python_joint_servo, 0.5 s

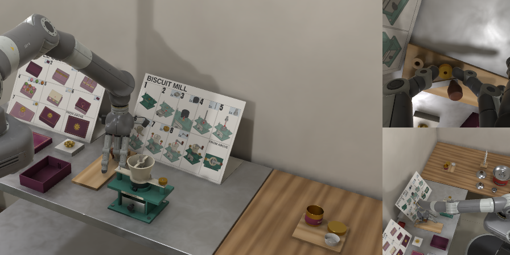R joints -38 88 -38 58 39 57 125, 698 224 41, 0 1 -100, -82 -57 -1, 22, tips 0 -25 175, 30 111 168, 0 20 178, -30 111 168. Torso joints 990. Base. Camera -460 -1051 1084, 68 56 -47, 66 -75 6
arm.servo_j([-0.659, 1.542, -0.659, 1.004, 0.678, 1.002, 2.177])
arm.gripper.move(0.022)
arm.move_thumb(0.000, -0.025, 0.175)
arm.move_index(0.030, 0.111, 0.168)
arm.move_middle(0.000, 0.020, 0.178)
arm.move_ring(-0.030, 0.111, 0.168)
torso.move(0.990)
base.move(0.000, 0.000, 0.000)

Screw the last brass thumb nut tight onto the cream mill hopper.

arm.servo_j([-0.707, 1.341, -0.657, 1.268, 0.668, 0.973, 2.071])
arm.gripper.move(0.007)
arm.move_thumb(0.000, -0.016, 0.172)
arm.move_index(0.030, 0.098, 0.176)
arm.move_middle(0.000, 0.006, 0.173)
arm.move_ring(-0.030, 0.098, 0.176)
